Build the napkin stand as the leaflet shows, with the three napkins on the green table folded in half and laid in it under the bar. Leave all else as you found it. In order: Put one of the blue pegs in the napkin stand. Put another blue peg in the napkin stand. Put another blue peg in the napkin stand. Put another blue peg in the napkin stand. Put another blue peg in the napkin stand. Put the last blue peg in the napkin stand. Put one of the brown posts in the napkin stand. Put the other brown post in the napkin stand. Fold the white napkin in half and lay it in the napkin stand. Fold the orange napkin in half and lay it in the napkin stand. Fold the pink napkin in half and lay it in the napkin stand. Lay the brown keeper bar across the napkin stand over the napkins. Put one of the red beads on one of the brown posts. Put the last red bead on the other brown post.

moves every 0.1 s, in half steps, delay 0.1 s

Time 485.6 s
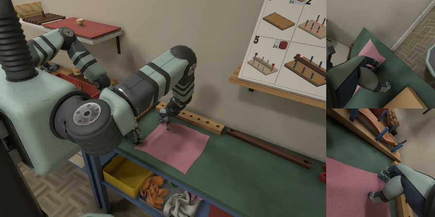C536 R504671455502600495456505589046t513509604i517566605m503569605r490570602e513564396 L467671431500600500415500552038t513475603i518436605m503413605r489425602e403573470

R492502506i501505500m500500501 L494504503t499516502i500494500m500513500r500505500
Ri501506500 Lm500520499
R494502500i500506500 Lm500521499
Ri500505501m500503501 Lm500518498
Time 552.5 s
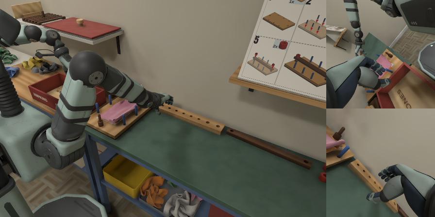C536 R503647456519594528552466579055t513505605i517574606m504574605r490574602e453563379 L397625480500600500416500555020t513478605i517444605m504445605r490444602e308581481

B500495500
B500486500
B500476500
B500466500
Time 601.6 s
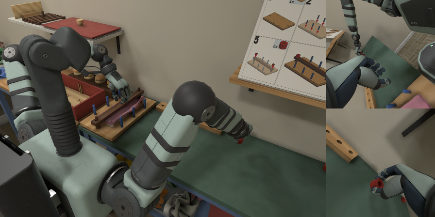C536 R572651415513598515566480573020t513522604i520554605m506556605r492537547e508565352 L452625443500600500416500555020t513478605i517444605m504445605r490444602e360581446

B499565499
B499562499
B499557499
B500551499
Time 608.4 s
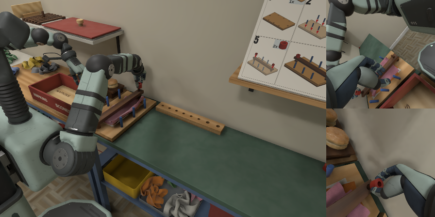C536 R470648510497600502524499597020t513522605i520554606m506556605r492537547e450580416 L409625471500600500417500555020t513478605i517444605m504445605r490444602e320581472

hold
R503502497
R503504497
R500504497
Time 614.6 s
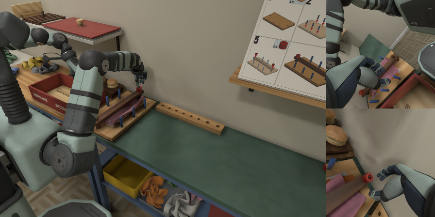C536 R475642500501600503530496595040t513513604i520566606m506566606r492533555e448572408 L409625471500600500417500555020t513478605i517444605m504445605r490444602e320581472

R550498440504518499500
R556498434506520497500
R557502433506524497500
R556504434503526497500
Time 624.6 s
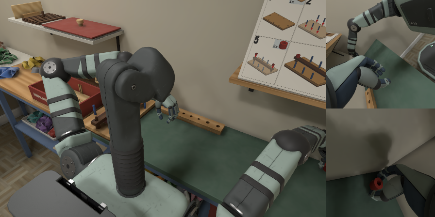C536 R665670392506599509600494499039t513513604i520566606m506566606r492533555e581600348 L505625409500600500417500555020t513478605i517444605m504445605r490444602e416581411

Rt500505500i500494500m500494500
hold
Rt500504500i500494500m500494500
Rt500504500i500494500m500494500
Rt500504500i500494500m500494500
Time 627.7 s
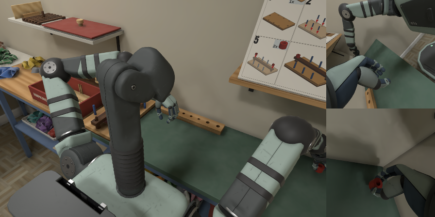C536 R649664386509599507597490520020t512521604i520555606m505554605r492535548e572581340 L505625409500600500417500555020t513478605i517444605m504445605r490444602e416581411

R450492482499476499500
R452494484499476499500
R450494485497476500500
R450492485497474500500
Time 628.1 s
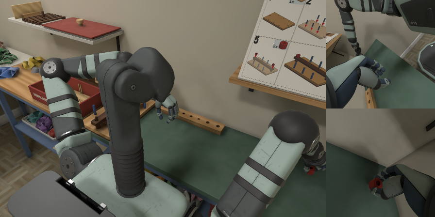C536 R638663383509599507592489538020t512521604i520555606m505554605r492535548e567574334 L505625409500600500417500555020t513478605i517444605m504445605r490444602e416581411

R453492485499476499500
R456494485499478499500
R460496486497480500500
R465496488497482500500
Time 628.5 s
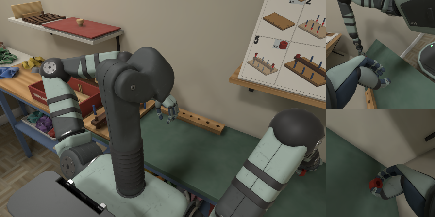C536 R628662380508599507584489553020t512521604i520555606m505554605r492535548e564569328 L505625409500600500417500555020t513478605i517444605m504445605r490444602e416581411

R472496489499486499500
R477496492500490500500
R482496493499492501500
R487498496499494501500
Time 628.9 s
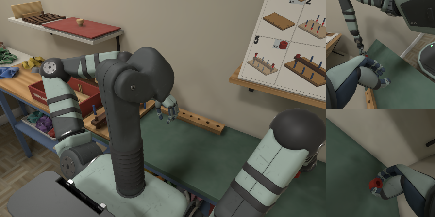C536 R623661378508599507579490561020t512521604i520555606m505554605r492535548e562567324 L505625409500600500417500555020t513478605i517444605m504445605r490444602e416581411

R493498496500496500500
R497498497
hold
hold
B500502500
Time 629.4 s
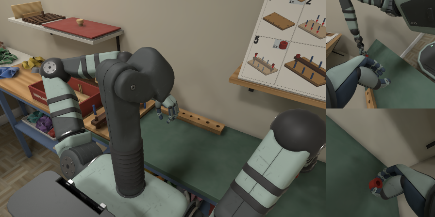C536 R622661378508599507578490562020t512521604i520555606m505554605r492535548e562566324 L505625409500600500417500555020t513478605i517444605m504445605r490444602e416581411

B499508500
B498517500
Ri498486495r500501499 B497526500
B496534500
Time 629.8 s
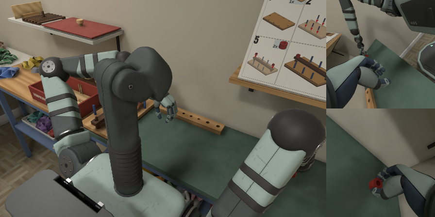C536 R618661380508599507578490562020t512521604i520555606m505554605r492536548e556566327 L501625411500600500417500555020t513478605i517444605m504445605r490444602e410581414

B495541500
R497498500 B495548500
B494554500
B493559500
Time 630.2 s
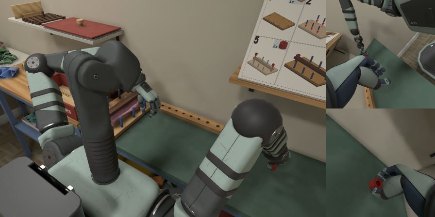C536 R600661389508599507578490562020t512521604i521555605m505554605r492536547e537566336 L483625420500600500417500555020t513478605i517444605m504445605r490444602e391581423

B493563501
B493566501
B492567500
B492568500
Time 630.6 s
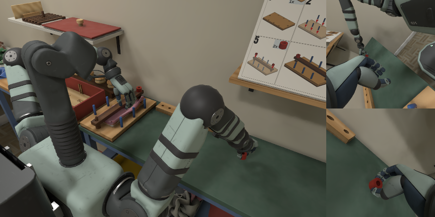C536 R575661403508599507578490562020t512521604i521555605m505554605r492536547e511567350 L457625434500600500417500555020t513478605i517444605m504445605r490444602e365581437

B492567500
Rt504523492m500490496 B493565500
B493563501
B493559501
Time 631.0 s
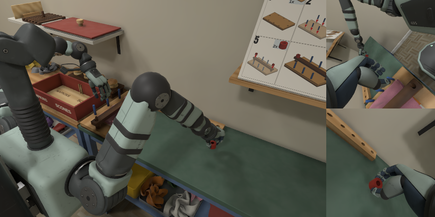C536 R548661416508599507578490562020t513521604i521555605m505554605r492536547e485567363 L431625447500600500417500555020t513478605i517444605m504445605r490444602e339581450

B494553500
B495548500
B496541500
B496533500
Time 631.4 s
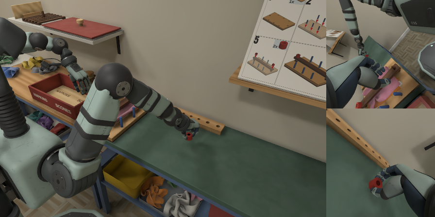C536 R527661427508599506578490562020t513521604i521555605m506554605r492536547e466567373 L410625458500600499417501555020t513478605i517444605m504445605r490444602e319581460

B497525500
B498516500
B499508500
hold
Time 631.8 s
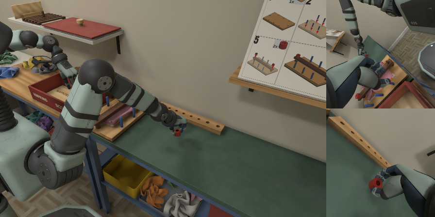C536 R518661431508599506578490562020t513521604i521555605m506554605r492536547e459567377 L401625463500600499417501555020t513478605i517444605m504445605r490444602e312581463

hold
hold
hold
hold
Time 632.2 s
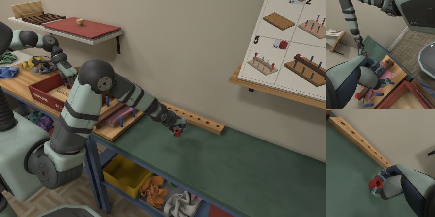C536 R519661431508599507578490562020t513521604i521555605m506554605r492536547e459567377 L401625462500600500417500555020t513478605i517444605m504445605r490444602e312581463

R499494499 L499494499
R500482497e501484501 L500480497e503482500
R500464497e503468503 L500466497e501466501
R499452499e500458500 L499454499e503456500
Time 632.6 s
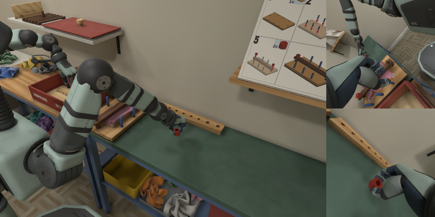C536 R519658431508599507578490562020t513521604i521555605m506554605r492536547e458563376 L401622462500600500417500555020t513478605i517444605m504445605r490444602e312577463

R499448499e497458500 L499448499e504456499
R499454499e499460501 L499454499e503458500
R499460499e503462503 L499462499e501460501
R499462499e503462503 L499462499e501460501
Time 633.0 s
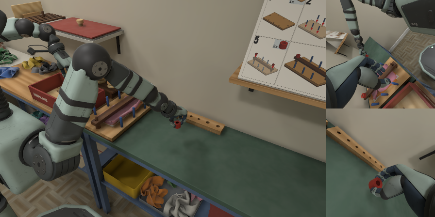C536 R519648431508599507578490562020t513521604i521555605m506554605r492536547e458553376 L401612462500600500417500555020t513478605i517444605m504445605r490444602e312567463

R499458499e501460501 L499458499e503460500
R500458497e500462503 L500458497e503460503
R500460497e503462503 L500460497e503460503
R499470499e507466507 L499472499e501464504
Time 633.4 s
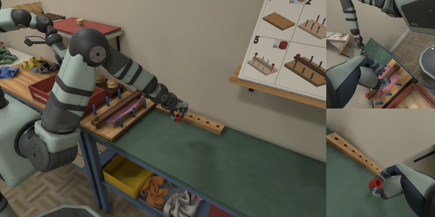C536 R519639431508599507578490562020t513521604i521555605m506554605r492536547e458544376 L401603462500600500417500555020t513478605i517444605m504445605r490444602e312559463

R499486499e509480508 L499486499e501478504
hold
hold
hold
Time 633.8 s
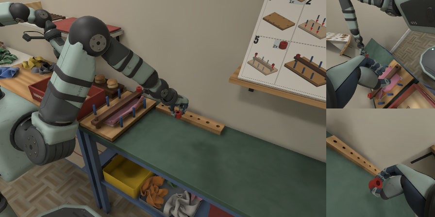C536 R519636431508599506578490562020t513521604i521555605m506554605r492536547e459542377 L401600462500600500417500555020t513478605i517444605m504445605r490444602e312556463

R499496499
hold
R494498500500498500500
R489498500500494500500
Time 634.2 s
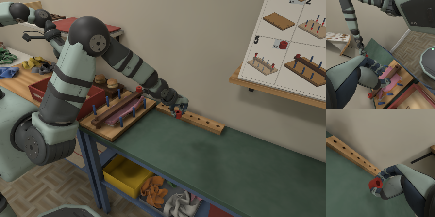C536 R518636431508599507577490562020t513521604i521555605m506554605r492536547e459541377 L401600462500600500417500555020t513478605i517444605m504445605r490444602e312556463

R479498502500488500500
R473500502500484500500
R466500503501482501500
R459500505501478501500
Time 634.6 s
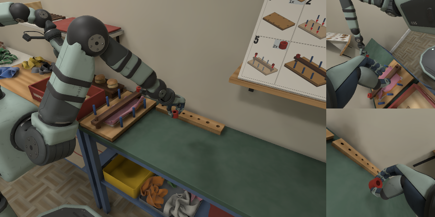C536 R514636432507599507571490570020t513521604i521555605m506554605r492536547e458541374 L401600462500600500417500555020t513478605i517444605m504445605r490444602e312556463

R449502506500472503500
R445502507500470503500
R442500507501468501500
R442502507500466500500
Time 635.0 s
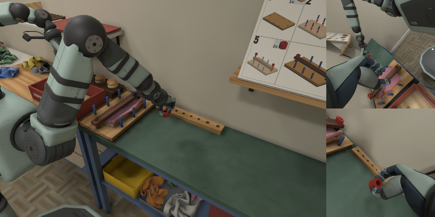C536 R502637434504600509555491583020t513521604i521555605m506554605r492536547e458539370 L401600462500600500417500555020t513478605i517444605m504445605r490444602e312556463

R442502507499468501500
R442502507500468503500
R441502506500468503500
R441500506500468503500
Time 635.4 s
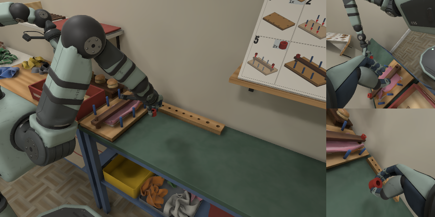C536 R489638436500600509532491594020t513521604i521555605m506554605r492536547e458539368 L401600462500600500417500555020t513478605i517444605m504445605r490444602e312556463

R441500506500468503500
R441502506500468503500i497485495m499491497
R441502506499468501500
R439502505499468501500
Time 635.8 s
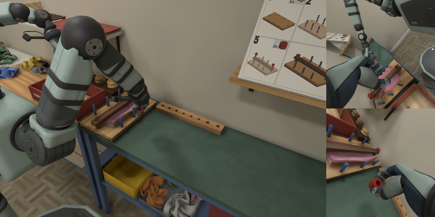C536 R476638438496600508509492599020t513521604i521555606m505554606r492536547e459539368 L401600462500600500417500555020t513478605i517444605m504445605r490444602e312556463

R439502505500468503500
R438502503499468504500
R441502503497468503500
R439502505499468501500
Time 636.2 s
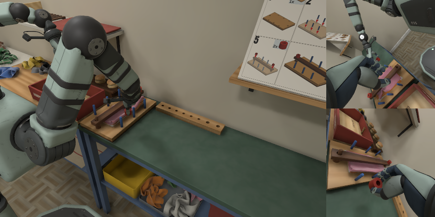C536 R463639439493600506484493598020t513521604i521555606m505554606r492536547e458540370 L401600462500600500417500555020t513478605i517444605m504445605r490444602e312556463

R439502505499468501500
R439502505499468501500
R441502506499468501500
R441504506499468501500
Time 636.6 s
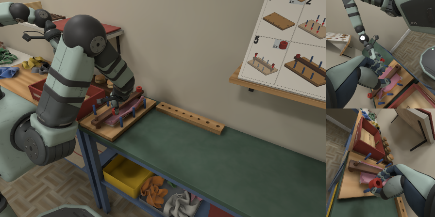C536 R449640440491600502460494592020t513521604i521555606m505554606r492536547e457540375 L401600462500600500417500555020t513478605i517444605m504445605r490444602e312556463

R443502506500470503500
R446502506501472501500
R452502506500474500500
R458502506500476500500
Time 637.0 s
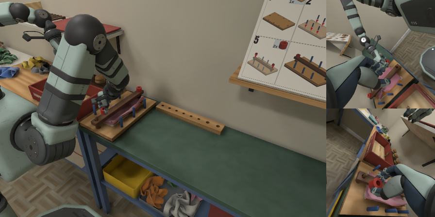C536 R437641442490599500440494580020t513521604i521555606m505554606r492536547e455541380 L401600462500600500417500555020t513478605i517444605m504445605r490444602e312556463

R466502506500480500500
R472500503500484500500
R479500502501488501500t502523492m500491496
R486500500501492501500
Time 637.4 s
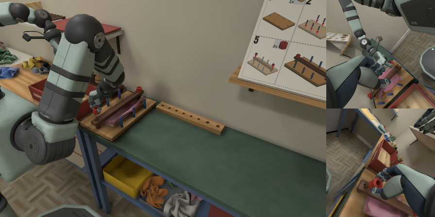C536 R430641443490599498429495571020t513521604i521555606m505554606r492536547e454542384 L401600463500600500417500555020t513478605i517444605m504445605r490444602e312556463

R493500499500496500500
hold
hold
R500498497
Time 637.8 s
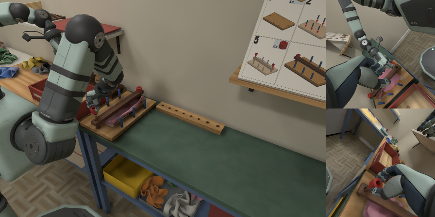C536 R428641444490599498428494569020t513521604i521555606m505554606r492536547e454542385 L401600462500600500417500555020t513478605i517444605m504445605r490444602e312556463

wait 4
R501502499
R501506499
R503512500499500499500
R501516501
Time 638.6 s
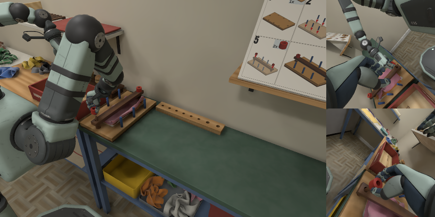C536 R429642444490599498428494569020t513521604i521555606m505554606r492536547e454543386 L401600462500600500417500555020t513478605i517444605m504445605r490444602e312556463

R501516501497500500500
R500514500
R500512497
R500508497
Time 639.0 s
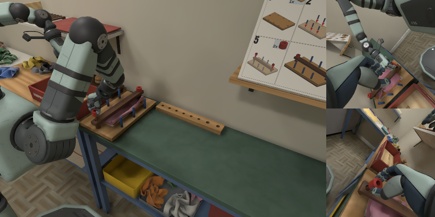C536 R429646444490599496428496569020t513521604i521555606m505554606r492536547e455545389 L401600463500600500417500555020t513478605i517444605m504445605r490444602e312556463

R500504497
hold
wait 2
R500500497
R500502497
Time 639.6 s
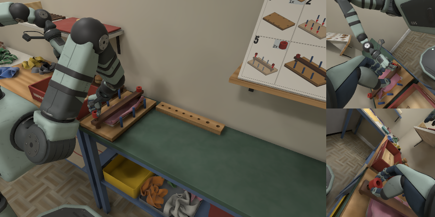C536 R429647444490599496428496569020t513521604i521555606m505554606r492536547e455545389 L401600462500600500417500555020t513478605i517444605m504445605r490444602e312556463

R501504499
R500504500
R499504499
R500504497
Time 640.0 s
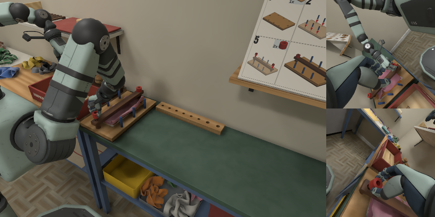C536 R429648444490599496428496569020t513521604i521555606m505554606r492536547e455546390 L401600463500600500417500555020t513478605i517444605m504445605r490444602e312556463

hold
R500502497
R500504497
R500506497
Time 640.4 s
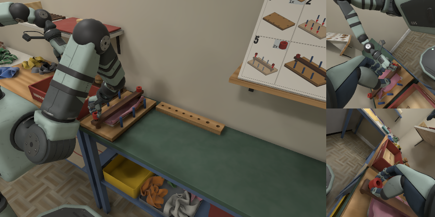C536 R429649444490599496428496569020t513521604i521555606m505554606r492536547e456546391 L401600462500600500417500555020t513478605i517444605m504445605r490444602e312556463

R499508499
R499508499
R501508499
R501508499
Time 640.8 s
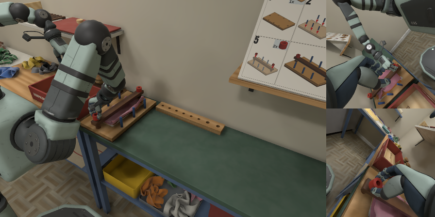C536 R429651444490599496428496569020t513521604i521555606m505554606r492536547e456548392 L401600463500600500417500555020t513478605i517444605m504445605r490444602e312556463

R500506497
R500506497i497484494
R500506497
R499504499
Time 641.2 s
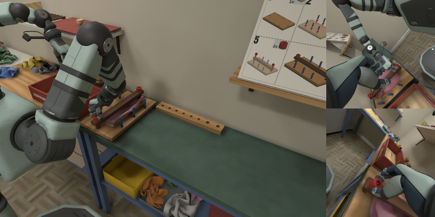C536 R429653444490599496428496569020t512521604i520555605m505554606r492536547e457548393 L401600462500600500417500555020t513478605i517444605m504445605r490444602e312556463

R499504499
R500504497
R500500497
hold
hold
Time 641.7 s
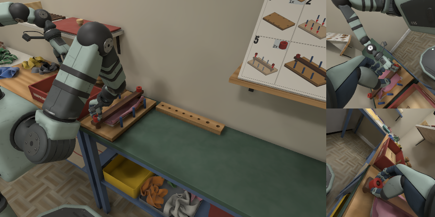C536 R429653444490599496428496569020t512521604i520554605m505554605r492536547e457549394 L401600462500600500417500555020t513478605i517444605m504445605r490444602e312556463

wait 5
R500504497
R500506497
R500508497
hold
R500508497
hold
hold
hold
R500502497t502517496i498489497m500494499 Lt500501499i500499500m500498500r500498500
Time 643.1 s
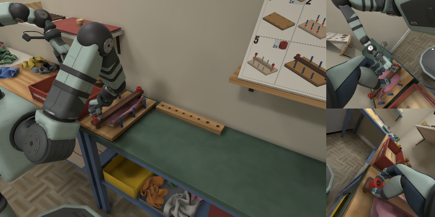C536 R429653444490599496428495569020t512521604i520554605m505553605r492536547e457549394 L401600462500600500417500555020t513478605i517444605m504445605r490444602e312556463

R500498497t501505499i499497499m500498499 Lt500504499i500495500m500495500r500495500
R500498497t500499500i500501500m500500499 Lt500508500i500492500m500492500r500492500
Rm500501500 Lt500510500i500490500m500490500r500490500
Rt500499500i500501500m500501500 Lt500511500i500489500m500489500r500489500
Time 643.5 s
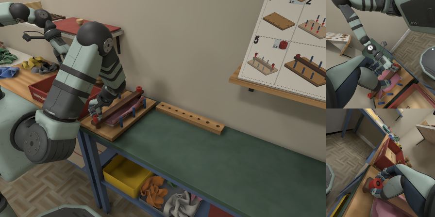C536 R429653444490599496428496569024t512518604i520556605m505555605r492536547e456549393 L401600463500600500417500555035t513484605i517437605m503437605r490436602e312556463

Rm500501500 Lt500512500i500489500m500489500r500489500
Rt500497500i500503500m500503500 Lt500512500i500489500m500489500r500489500
R499496499t500494500i500507500m500508500r500499503 Lt500512500i500489500m500489500r500489500
R499488499t500492500i500510500m500511500r500499504 Lt500512500i500489500m500488500r500489500
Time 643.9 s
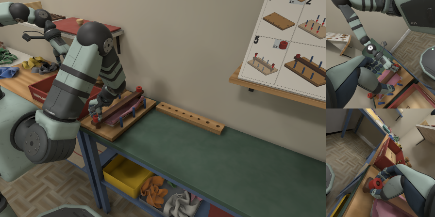C536 R429653444490599496428496569030t512516604i520559606m505558605r492536547e456548393 L401600462500600500417500555063t513498605i517423605m503423606r490422603e312556463

R500478497t500491500i500511500m500512500r500499504 Lt500511499i500491500m500488500r500489499
R500466497t500491500i500511500m500511500r500499504 Lt500508499i500492499m500491500r500491499
R501454496t501490500i500511500m500511500r500499504
R507444493501502499500t501489500i500511500m500511500r500499504
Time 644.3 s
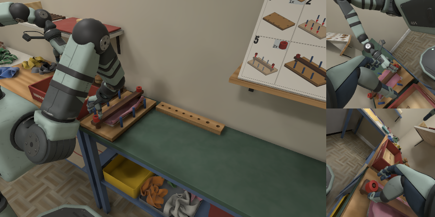C536 R429645444490599496428496569055t512505605i520573606m505573606r492535553e455544388 L401600462500600500417500555081t513509604i517412605m503411606r490411602e312556463

R517440489501504499500t500489500i500511500m500511500
R539448477503510500500t500489499i499508500m500511500
R559458468507514501500t500492499i500509499m500510500
R569466464508516500500
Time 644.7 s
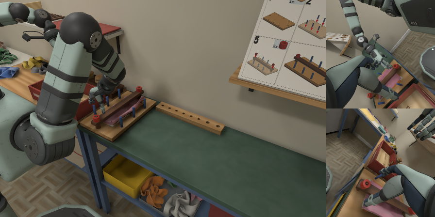C536 R437634440490600500433494574080t513492604i520586605m505587606r492534555e455539375 L401600463500600499417501555081t513510603i517412605m503411606r490410602e312556463

R570470463506518500500i500503499
R572472464506518500500
R570474466507518499500e502496449
R569480467507522499500e473488487
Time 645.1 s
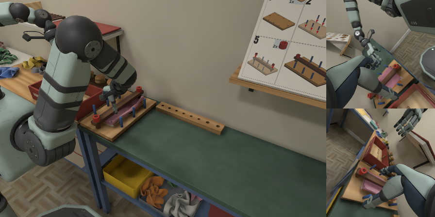C536 R453628433491599507444489582080t513490603i520589604m505590606r492534555e457538360 L401600462500600500417500555081t513510603i517412605m503411606r490410602e312556463

R569484470506524500500e463486514
R566488473506522500500e480492514
R561492476506522500500e496498504
R555494476503520500500e500500500
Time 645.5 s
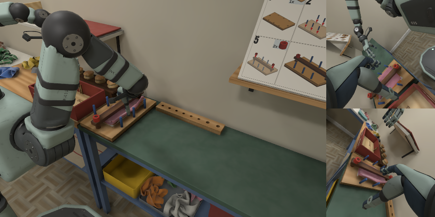C536 R468625427493599513459485590080t513490603i520589604m505590606r492534555e452536362 L401600463500600500417500555081t513510603i517412605m503411606r490410602e312556463

R549492478503516500500e504502499
R539494483504514499500e503502506
R531496486503512500500e500502514
R523496489503508500500e500502517
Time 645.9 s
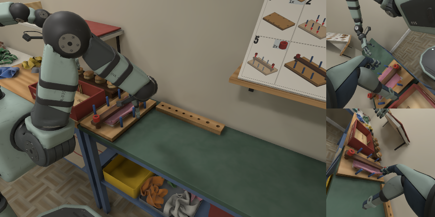C536 R477624423494599516469483594080t513490603i520589604m505590606r492534555e453536362 L401600462500600500417500555081t513510603i517412605m503411606r490410602e312556463

R516496493501506499500e502502513
R508498497e501500507
Re503502503
hold
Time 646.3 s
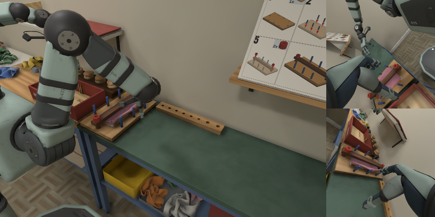C536 R480624423495598517472483594080t513490603i520589604m505590606r492534555e452536364 L401600462500600500417500555081t513510603i517412605m503411606r490410602e312556463

hold
hold
hold
hold
